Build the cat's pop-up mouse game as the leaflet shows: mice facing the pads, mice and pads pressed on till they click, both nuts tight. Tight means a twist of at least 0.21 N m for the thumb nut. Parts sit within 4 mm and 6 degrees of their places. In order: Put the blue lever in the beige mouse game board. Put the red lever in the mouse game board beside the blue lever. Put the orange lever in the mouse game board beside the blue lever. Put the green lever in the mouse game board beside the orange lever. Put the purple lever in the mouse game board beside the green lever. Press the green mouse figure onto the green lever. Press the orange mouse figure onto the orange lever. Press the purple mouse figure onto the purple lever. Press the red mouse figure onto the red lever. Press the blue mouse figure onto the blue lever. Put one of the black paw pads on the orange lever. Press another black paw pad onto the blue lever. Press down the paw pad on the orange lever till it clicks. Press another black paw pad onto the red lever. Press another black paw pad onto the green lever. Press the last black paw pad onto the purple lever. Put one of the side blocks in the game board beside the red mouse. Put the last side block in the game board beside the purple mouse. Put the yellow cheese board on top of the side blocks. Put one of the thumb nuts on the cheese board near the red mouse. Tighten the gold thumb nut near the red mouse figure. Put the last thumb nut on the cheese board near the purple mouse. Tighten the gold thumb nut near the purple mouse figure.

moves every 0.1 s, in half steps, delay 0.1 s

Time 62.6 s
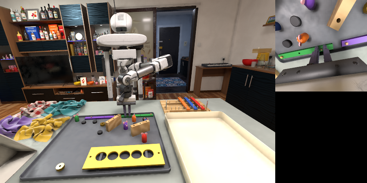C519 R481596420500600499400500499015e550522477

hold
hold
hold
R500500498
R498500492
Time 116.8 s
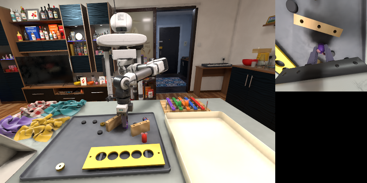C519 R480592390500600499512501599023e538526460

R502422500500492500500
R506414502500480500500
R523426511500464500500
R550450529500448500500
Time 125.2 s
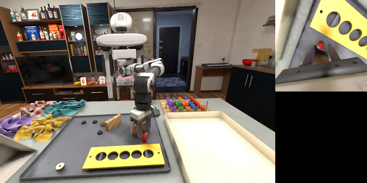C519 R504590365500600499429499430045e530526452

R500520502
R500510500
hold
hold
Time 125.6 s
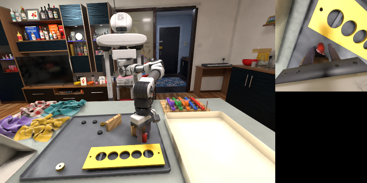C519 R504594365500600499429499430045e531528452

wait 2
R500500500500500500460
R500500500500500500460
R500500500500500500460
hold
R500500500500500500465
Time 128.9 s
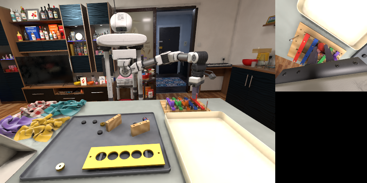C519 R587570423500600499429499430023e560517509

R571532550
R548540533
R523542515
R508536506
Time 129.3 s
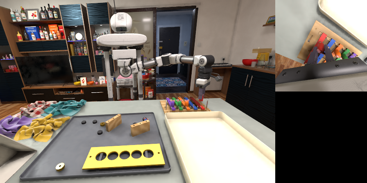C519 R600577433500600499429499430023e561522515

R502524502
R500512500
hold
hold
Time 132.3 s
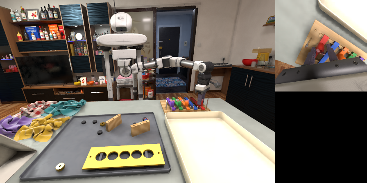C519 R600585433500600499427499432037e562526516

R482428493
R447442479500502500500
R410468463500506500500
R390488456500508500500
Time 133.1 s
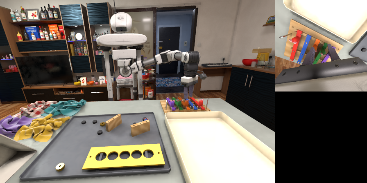C519 R571570421501600499422500438044e559515512

R388500456500514500500
R388500456500514500500
R388500456500514502500
R388498456500514502500
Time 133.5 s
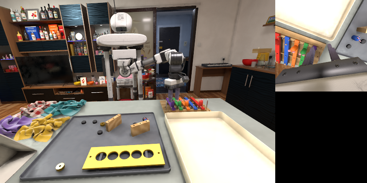C519 R547570412501600499416500446044e557513502

R388500456500512500500e480502435
R386502456500512500500
R390506458500514502500
R412522465500514502500
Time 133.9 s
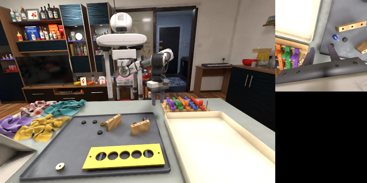C519 R522570402500600499411500454044e552513488

R437542476500512500500
R467548486498510500500
R490546495498510500500
R500534500500508502500
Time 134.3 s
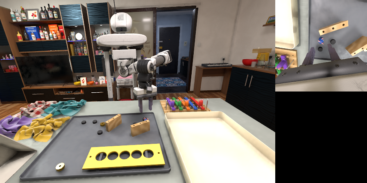C519 R508577396500600499407500463044e549516478

R500520500500506502500
R500510500
hold
hold
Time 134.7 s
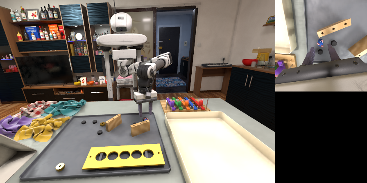C519 R508583396499600499406499467044e549519478

hold
hold
R502512500500500498500
R502526500
R502532498
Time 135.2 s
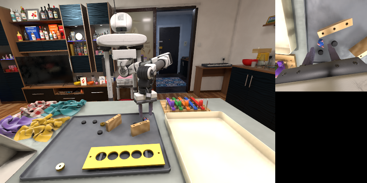C519 R508584397500600499406500467044e549519478

R500532498
R500532500
R500530502
R500526500
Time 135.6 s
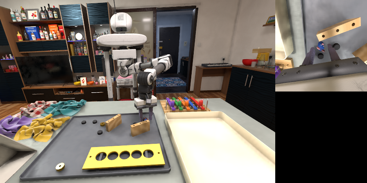C519 R508591396500600499406500467044e550522477

R500520500
R500510500
hold
hold
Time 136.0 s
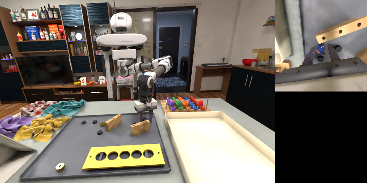C519 R508595396500600499406500467044e550524476

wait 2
R500500500500500500460
R500502500500500500460
R500502500500500500460
R500500500
R500500500500500500460
hold
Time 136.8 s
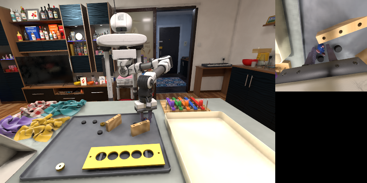C519 R508595396500600499406500467027e550524476

R500500500
hold
R500492500
R500480500
R500460500
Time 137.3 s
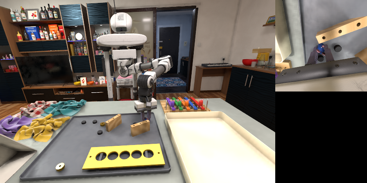C519 R508594396500600499406500467023e550524476

R500438500
R502422500500508500500
R506412502500522500500
R525424511500540500500
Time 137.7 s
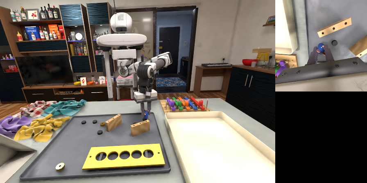C519 R509580396500600499404500471023e549518478

R555450525502556500500
R576476534502570500500
R584492537502580500500
R584498539500586500500
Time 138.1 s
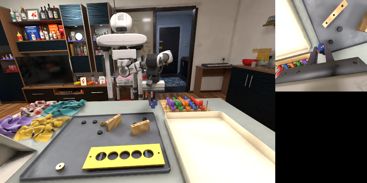C519 R521570402500600499401500516023e552515486

R584500539500588500500
R586500539500588500500
R586502539502588500500
R586500539500588498500
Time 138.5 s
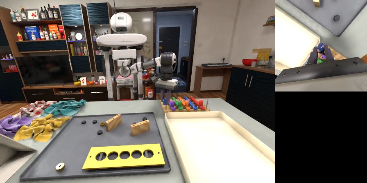C519 R539570411499600499431500572023e558521498

R584500539500588498500
R586500539500588500500
R586502539500588500500
R586502539500588498500
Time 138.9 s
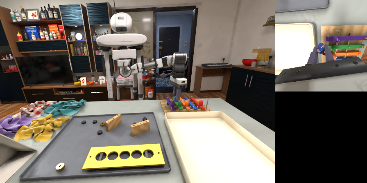C519 R558570419499600499490500599023e561525508

R584500539500588498500
R584500539500584500500
R586502539500574500500
R580514534500558498500
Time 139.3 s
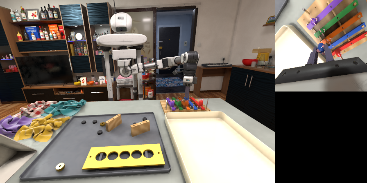C519 R576570428500600499550501587023e563529515

R566530530500542498500
R545542521500526500500
R522544509
R504538502
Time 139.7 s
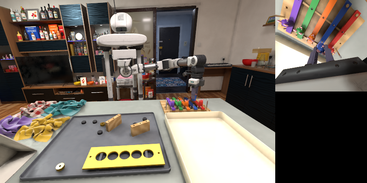C519 R589577433500600499571501570023e563532519

R498524500
R500512500
hold
hold
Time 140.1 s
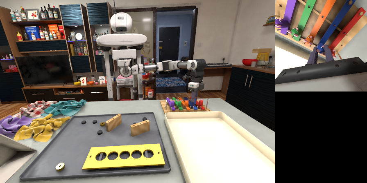C519 R589581433500600499571501570023e563535520

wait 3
R500506500500502500500
R500512500
R502514500500502500500
R500514500
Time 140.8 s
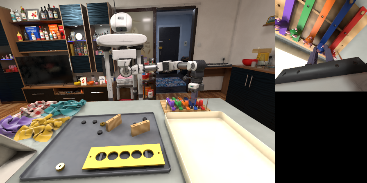C519 R589583433500600499572501569023e563536520

R500512500
R500512500
R500514500
R500512500
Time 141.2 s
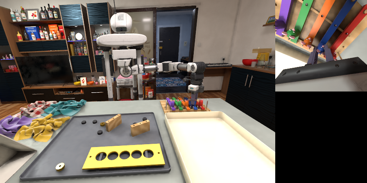C519 R589586433500600499572501569023e564537520

R500512500
hold
hold
R500506500
R500502500500500500515
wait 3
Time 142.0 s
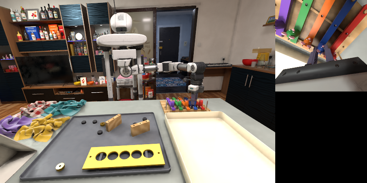C519 R589586434500600499572500569023e564537520

hold
hold
hold
hold
R500482500
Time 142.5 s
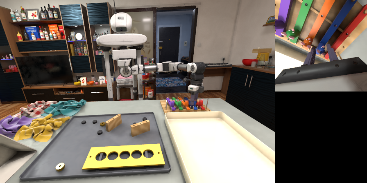C519 R589586434500600499572500569038e564538520

R500462500500500500505e500490494
R494440498e498478494
R480430497
R440442491500496500500
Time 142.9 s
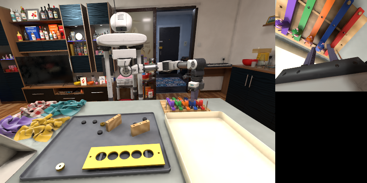C519 R589579433500600499572500569038e563535520

R401464482500490500500e496466500
R381486481500486500500e494458500
R375496481500482502500e494466494
R373500481500476502500
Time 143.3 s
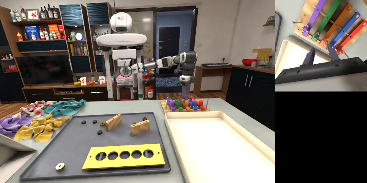C519 R570570430501600499568500573043e562527520

R373502479500474502500
R373502479500474502500
R373500479500474502500
R373500479500474502500
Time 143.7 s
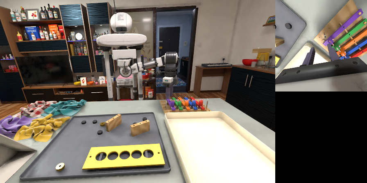C519 R543570426501600499554500584043e561523515

R373500479500474502500
R373500479500474502500
R375500479500474500500e478490423
R375500479500474500500
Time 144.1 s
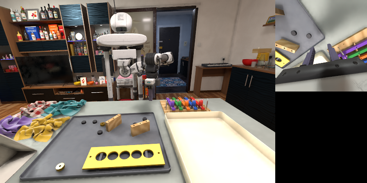C519 R516570421500600499536501593043e558518502

R375500481500474502500
R375500481500474502500
R373500479500474502500
R375500479500474500500
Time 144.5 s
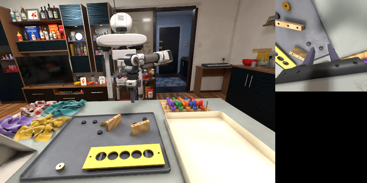C519 R489570417500600499517501598043e551514483

R375500479500474500500e435490410
R375500479498474500500e429498412
R375502479498474502500e425520410
R377502479500474502500e419520415
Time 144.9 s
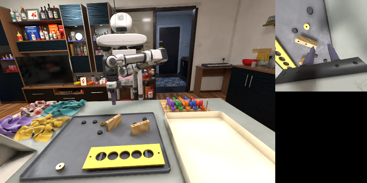C519 R461570412501600499498501600043e536511463

R381506481500474502500e412508427
R403524485498474500500
R432542490498474500500
R468548494500478502500
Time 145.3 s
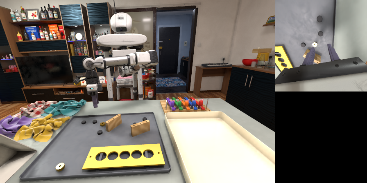C519 R437572408500600499478501598043e518514447

R490546497500480502500
R500534500498486500500
R500520500498490500500
R502510500
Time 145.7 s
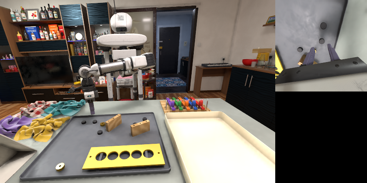C519 R432582408500600499464501593043e515517444

hold
hold
hold
hold
R500514502
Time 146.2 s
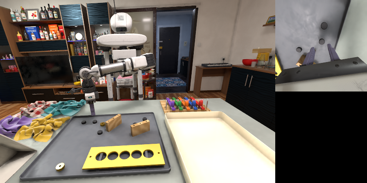C519 R433583408500600499462501592043e515517444

R500530504
R500542504502500502500
R500544502
R500544500
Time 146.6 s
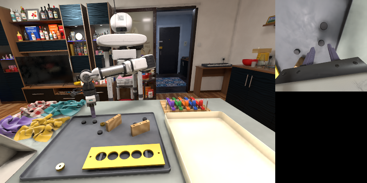C519 R432588408500600499462501592043e516520444

R500544502
R500534500
R500522500
R500510500
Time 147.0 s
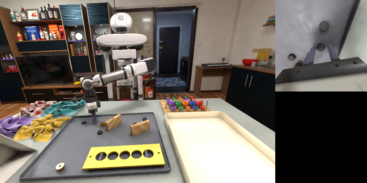C519 R433597408499600500462500592043e516524442

hold
hold
R500500500
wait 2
R500500500500500500460
R500500500500500500460
R500500500500500500460
hold
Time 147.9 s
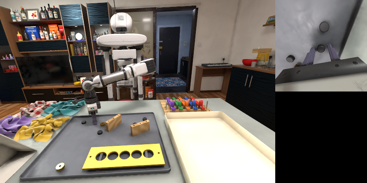C519 R432599408499600499462500592043e516525442

R500500500500500500460
hold
hold
hold
R500492500
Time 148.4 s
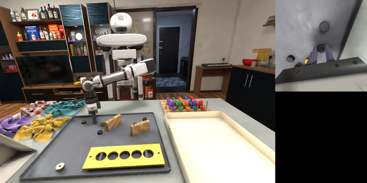C519 R432599408499600499462500592025e516525442

R500480500
R500460500
R500438498
R510420503500498500500
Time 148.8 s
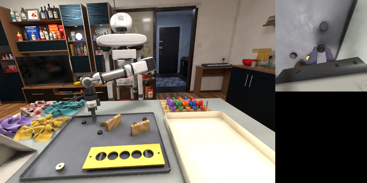C519 R432592408499600499462500593025e516523443

R527406512500494500500
R555418523500488500500
R586450535502482500500
R606480544502476500500
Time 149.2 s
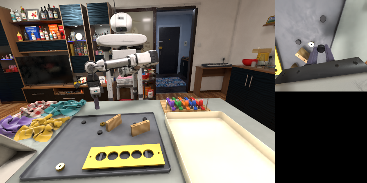C519 R441575412499600499456501590025e521513449

R611494548502474500500
R613500548502474498500
R613502548502472498500
R613502548500472500500
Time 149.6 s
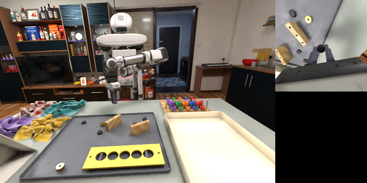C519 R465573422500600499440500580025e540511468

R613500548500472500500
R613500548502472500500
R611500548502472500500e546516617
R611500548500472498500
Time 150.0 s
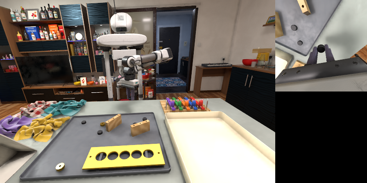C519 R490574432499600499424500565025e554512493

R612502546500472498500
R614500546502474500500
R614500546502474500500
R611500548500472498500
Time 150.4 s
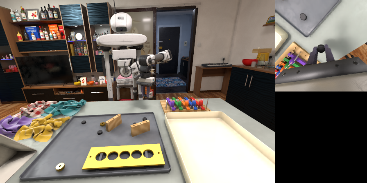C519 R514574443499600499413500549025e560515519

R611502548500472498500
R614500546500472500500
R614500546502472500500
R611500548502472498500
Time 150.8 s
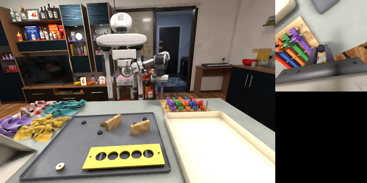C519 R538574453499600499404499529025e558518540

R611502548500472498500
R614504546500474498500
R614506546500478500500
R600516542500482500500
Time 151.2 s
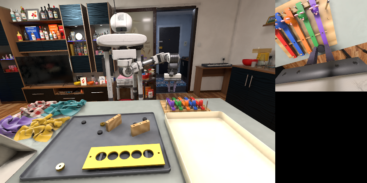C519 R563574464500600499400500510025e555521553

R578532534502488498500
R553542521502494498500
R526546509
R506538502
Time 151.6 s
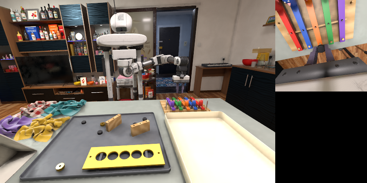C519 R578581470499600500400499502025e554525557

R500524500
R500512500
hold
hold
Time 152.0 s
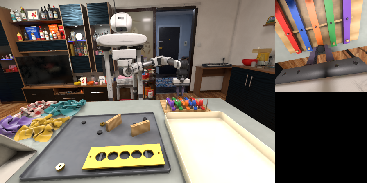C519 R578586470500600500400500502025e554528558

R498500498
hold
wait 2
R500506500
R500512500
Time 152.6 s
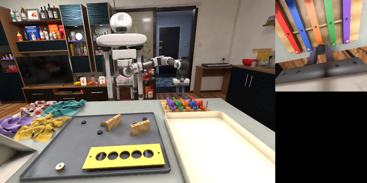C519 R578586470500600500400500502025e554528558

R500516500
R500514500
R500516500
R500518500
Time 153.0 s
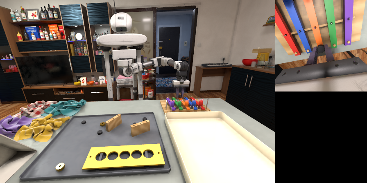C519 R578589470500600500400500502025e555529558

R500518500498500500500
R500518500
R500518500
R500522500
